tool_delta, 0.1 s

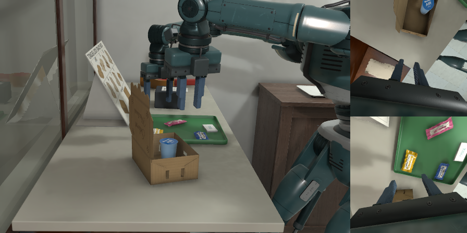R -43 328 1250, 0 100 -1, 87 1 49, 67. L 40 224 834, -2 99 14, 93 -4 36, 27. Base. Camera 471, 1 29 96, 100 -4 0

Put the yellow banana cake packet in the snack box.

R519506509500500541500 L500500500 B500500500
